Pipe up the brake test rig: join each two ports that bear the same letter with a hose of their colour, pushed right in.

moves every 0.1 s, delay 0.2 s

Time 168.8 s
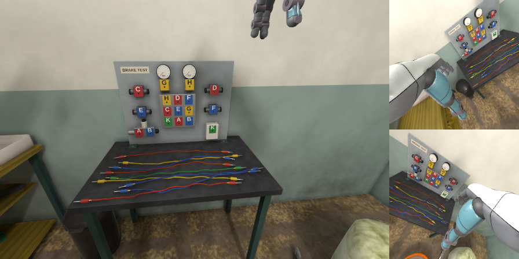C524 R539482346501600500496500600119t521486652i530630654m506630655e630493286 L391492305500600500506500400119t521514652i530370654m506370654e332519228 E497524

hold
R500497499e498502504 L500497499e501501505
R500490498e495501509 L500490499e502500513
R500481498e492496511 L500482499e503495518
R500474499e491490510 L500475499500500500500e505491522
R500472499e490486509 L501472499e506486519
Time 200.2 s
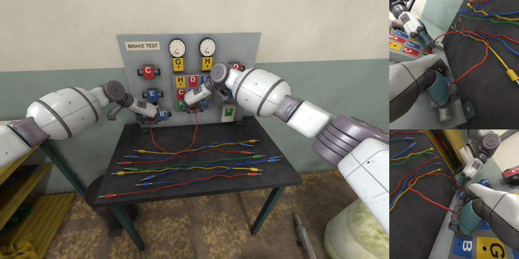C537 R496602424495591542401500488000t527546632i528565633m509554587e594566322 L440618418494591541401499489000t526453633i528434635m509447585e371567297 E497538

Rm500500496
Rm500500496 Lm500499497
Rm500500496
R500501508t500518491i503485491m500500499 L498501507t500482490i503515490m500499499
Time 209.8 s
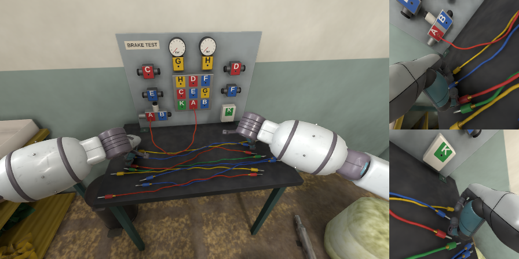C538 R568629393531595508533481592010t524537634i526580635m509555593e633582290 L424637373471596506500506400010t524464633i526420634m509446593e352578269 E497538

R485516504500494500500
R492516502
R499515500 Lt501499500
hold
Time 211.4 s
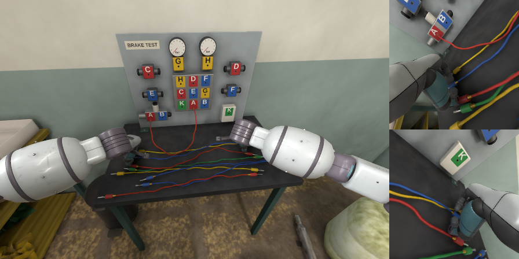C538 R562636395530595510526482595009t524538633i526579635m509555593e630585291 L425637373471596506500506400009t524463633i526420635m509446593e352578269 E497538

Rt500498502i500499500 Lt500499500i500502500
R501505500t500503501i501495500 L500502501t500496500i500505500
R501506500 L500503501
R501506501t500503500i500495500 Lt500496500i500505500
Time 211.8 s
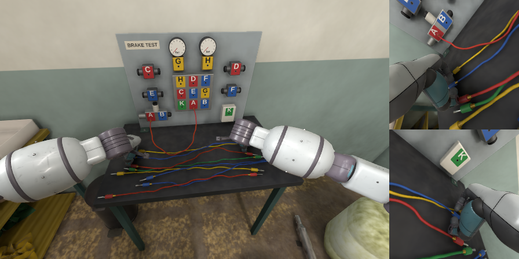C538 R561636395530595510526482595008t524538633i526578635m509555593e630585291 L425637373471596506500506400007t524462633i526422635m509446593e352578269 E497538

Rt500503501i499500500 Li501505500
Ri500501500 Lt501497500i501505500
Rt501502500i500501500 Lt501497500i501505500
Rt501503500 Lt501500499i500501499
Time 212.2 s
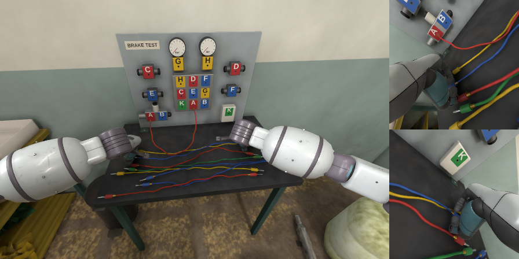C538 R561636395530595510526481595003t524542633i526576635m509555593e629585291 L425637373471596506500506400001t524459633i527428636m509446593e352578269 E497538

Lt501496498i501505497m500500498
Ri500501501 Lt501491496i501509495m500501496
R501504500t500502501 L500502500t502489495i502510494
R506497498t500502501 L503496499t502489495i502511494m500500496
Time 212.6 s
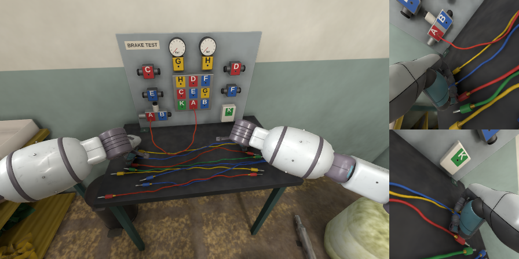C538 R561636395530595511526481595000t524545632i526577634m509555593e630585291 L425637373471596506500506400000t524458632i527429635m509446591e352578269 E497538

R512488495t500502501 L506490497m500500496
R517479489500499499500t500503500 L510483495t501490496i502510495m500500496e500493504
R517474481500498499500t500503500 L512480491500501500500t501493498i501507497m500500496
R514475467499496499500t500503500e528481479 L513479484500502500500t501495499i501505498m500500496
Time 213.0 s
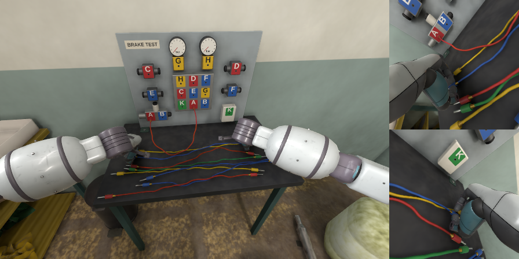C538 R565632392531595511525481595000t524547633i526578635m509555593e633582288 L427634371471596506500506400000t524458633i527429635m509446586e353577269 E497538

R510479455498493499500t500503500e531481473 L513480476500503501500m500500496
R505479448498490498500t500499499i500498499e532480470 L512481469499504501500m500500496
R501477448497488498500t501503497i501493497m500500497e529480471 L512483464499505501500t500494497i501507496m500499497
R494474456497485497500t500501500i500497500m499500500 L512481464499506501500t501493497i502508496
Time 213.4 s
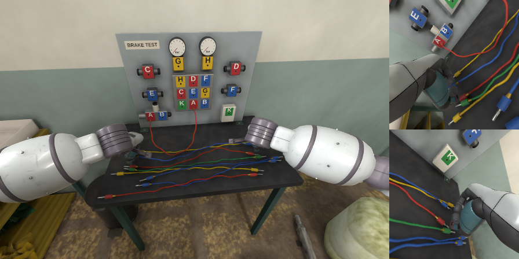C538 R570623377532594513516481597000t524551633i526577635m509555593e645575278 L432626363471595507496507400000t524457633i527429636m509446581e351574269 E497538

R487473467496482497500i500497501m500500501 L514478466498508502500t501492496i502509495m500498499
R480473479496481496500i500497502 L515474475498511503500t501491496i502510495
R476474488495480496500 L516472483498513503500t501490495i501511494e498484504
R474474495496480497500i501495500 L516470492498515503500t501489495i502511494
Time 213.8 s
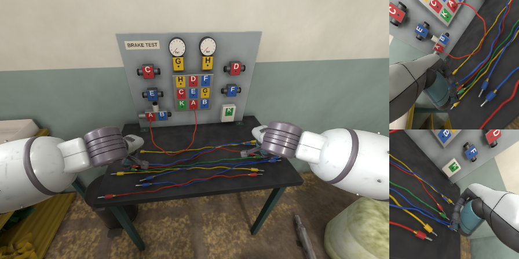C538 R565612362533593517492485598000t524551633i527572635m509554593e652568271 L438617350469595510484505401000t524457633i528430636m509444579e348571266 E497538

R473475498496480497500i501495500 L515470497497515503500
R472475500496480497500t500501499i500498499m500500499e495488513 L514471502497515503500
R472476501496480497500t500504499i500497498m500499496e493486515 L514472505498515503500t501492496i501509495
R472478503497480497500t500503499i500498498 L515474508498515503500t501494497i500507496
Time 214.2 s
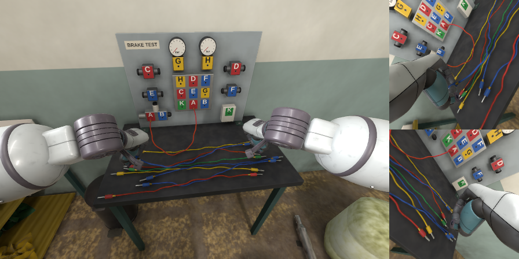C538 R555602361533592522464491593000t524551633i528568636m509555593e651564275 L444605348467593514464501407000t524457633i528430636m509444579e348564269 E497538

R472481504497480497500m500500496 L516477508498514503500t501496498i500505497
R473485506496481497500m500500496 L518480511498514503500
R473487508496481497500 L520483513499515503500
R473490510497480497500m500500498 L521487515499515503500i501506497
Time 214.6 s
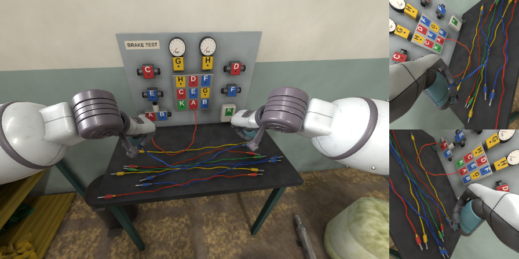C538 R543594362531591527440497580000t524552633i527568635m509554588e648560281 L450595351466592518446497416000t524457633i527430636m509444579e351560275 E497538

R472492511497480497500t500501499i500499499 L522490517498515503500t500494497i501507496e514493520
R473495512497480497500 L524493519498515503500t501492497i502508496e515494521
R473496513497480497500m500500499 L526495520499514502500t501491496i502509495e518495522
R474498513497481497500 L524498519499513502500t501490496i502510495
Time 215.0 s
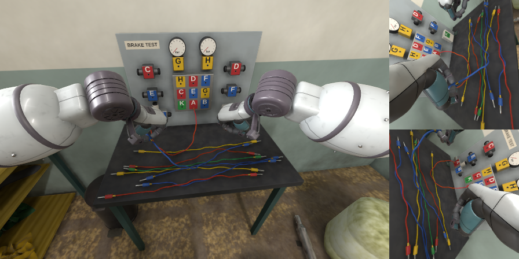C538 R532590366528591532420504560000t524552633i527569635m509554586e642559289 L459590358466591523430492429000t524457633i527430636m509444579e357558283 E497538

R475498512497482497500 L521497517499512502500t501489495i502511493
R479498509498485498500 L516498514499510502500
R485498507498489499500e490494511 L512499510499507501500t501488495i502512493
R492499504499494499500e495496506 L507499505t501490496i501511494
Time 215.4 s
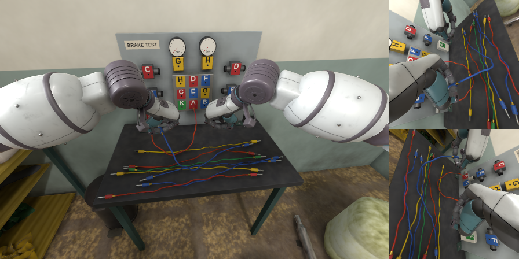C538 R522590371524591535408510538000t524552633i527569635m509554585e635558297 L468590365467590527419488442000t524457633i528430636m509444579e364557291 E497538

Lt501493497i501508496
Lt501495498i501506497
R500499500 L500500500501501500500
hold
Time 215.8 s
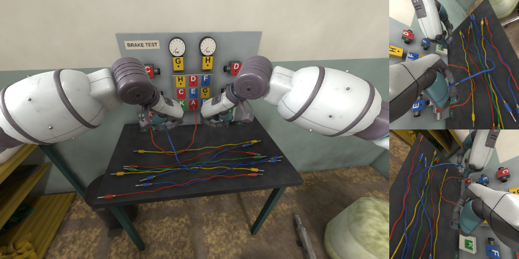C538 R520589372523591535406511533000t524552633i527569635m509554585e633557299 L470589367467590528418487444000t524457633i527430636m509444579e365557292 E497538

L500500500500500500500
hold
R504502502500502501500t500500499i500500499m500500501
R512506505500506502500t500494500i500504500m500500503 L500500500
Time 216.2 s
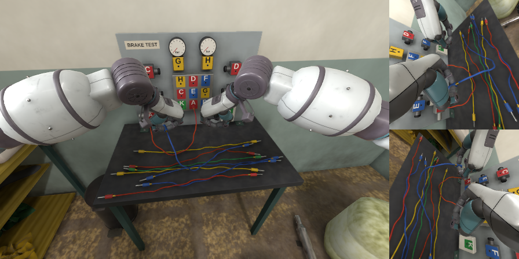C538 R520589372523591535406511533000t524552633i527569635m509554585e633557299 L470589367467590528418487445000t524457633i527430636m509444579e365557292 E497538

R523511510501511503500t500487502i499509500
R531515514501516504500t500486501i499510501m500500503
R537517516501519504500m500500505
R538518517501519504500
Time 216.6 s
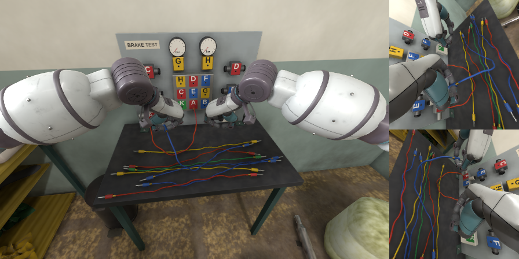C538 R528593376524592532412507546004t524541634i527577635m509554588e637559294 L470589367467590528418488445000t524457633i527430636m509444579e365557292 E497538

R539518518501519505500e515505482
R538518518501520505500e513504484
R539520518501520505500e511506485
R538523517501520504500e509509486
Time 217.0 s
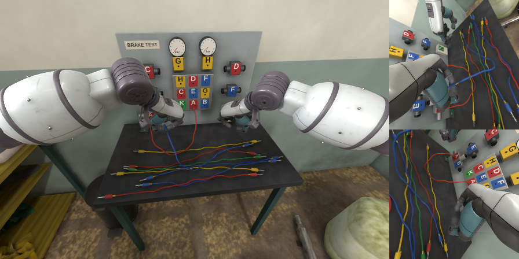C538 R543600383526593525427501568010t524537633i526580636m509554593e643562287 L470589367467590528418488445000t524457633i527430636m509444579e365557292 E497538

R538528517501520504500e508511486
R536534516502519504500e506513487
R535539516502519504500e504515489
R532541514501518504500e502516491
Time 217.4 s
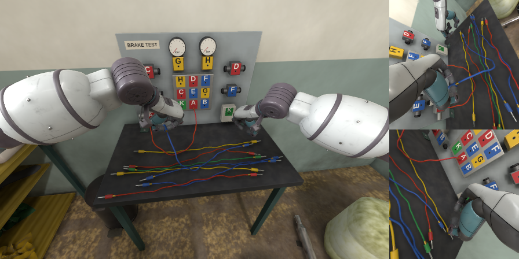C538 R558611390525595519449497586010t524537633i526580636m509554593e646566282 L470589367467590528418488445000t524457633i527430636m509444579e365557292 E497538

R526538512501515503500e500515493
R520531509501511502500
R513520506501507501500
R506509503501504501500
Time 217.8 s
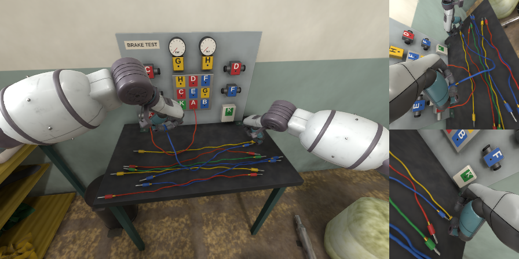C538 R570627395524596514469494595010t524537633i526580636m509554593e646572279 L470589367467590528418488445000t524457633i527430636m509444579e365557292 E497538

hold
hold
hold
hold
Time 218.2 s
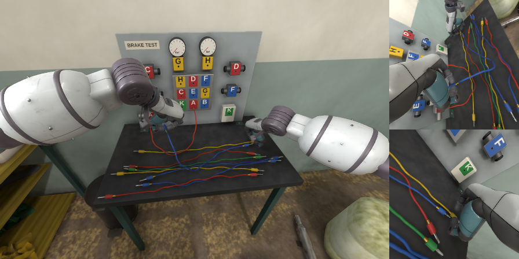C538 R571629396523596514472493596010t524537633i526580636m509554593e646573279 L470590367467590528418487445000t524457633i527430636m509444579e365557292 E497538

R509504494
R517509489
R518514489
R511516494
R503513503
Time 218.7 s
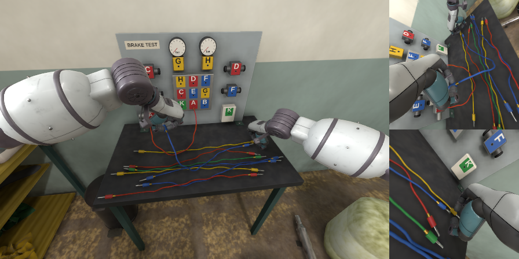C538 R576632393524596514472493596010t524537633i526580636m509554593e649573274 L470590367467590528418488445000t524457633i527430636m509444579e365557292 E497538

R498507510500500499500
R495503515
R495503514
R494500510
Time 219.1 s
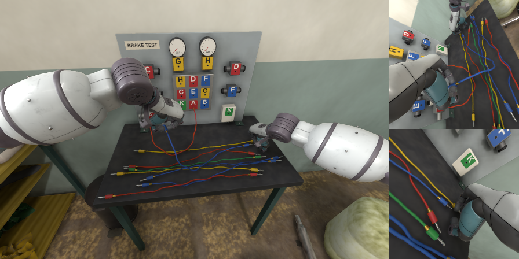C538 R576635396524596515472492596009t524537633i526578635m509554593e647575276 L470590367467590528418488445000t524457633i527430636m509444579e365557292 E497538

R491496505500500500500i499503501e496498507
R483494498503500501500e498500503
R476494491506500502500e499505499
R472500487508500502500i500499500e499510496
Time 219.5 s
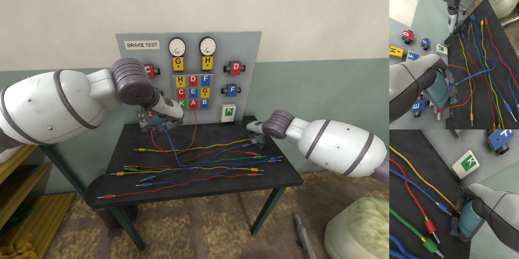C538 R572633398523596516472491596010t524536633i526580635m509554593e645575278 L470590367467590528418487445000t524457633i527430636m509444579e365557292 E498538

R474503489508500502500i500499500
R484510493
R493514498
R499513500500500500500
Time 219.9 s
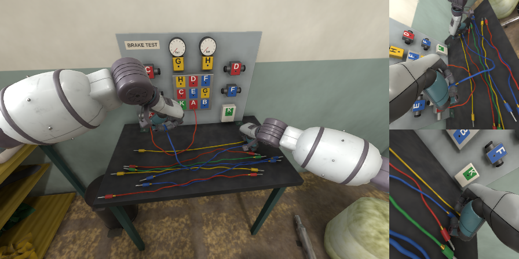C538 R562634394521595525472481594009t523537633i526580635m509554593e645579277 L470589367467590528418488445000t524457633i527430636m509444579e365557292 E497538

R500511499t503498501
hold
hold
Rt502498502
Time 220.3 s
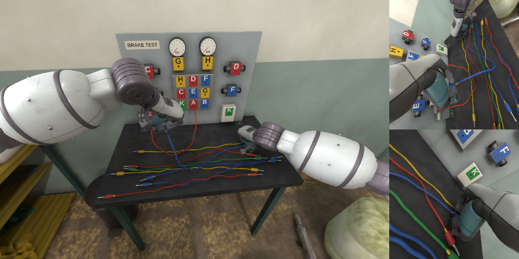C538 R562636394521595524472482594008t523538632i526580635m509554593e644580277 L470589367467590528418487445000t524457633i527430636m509444579e365557292 E497538

hold
Rt501501501i500496500
R500504500t501503501i501495500
R500505500i501495500
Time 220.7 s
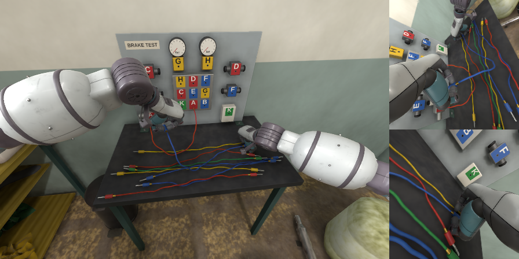C538 R562636394521595525472481594008t523538632i526579635m509554593e644580277 L470589367467590528418488445000t524457633i527430636m509444579e365557292 E497538

R500505500t501503501i501495500
Ri501495500
Rt501502501i501494500
Rt501503501i500500499
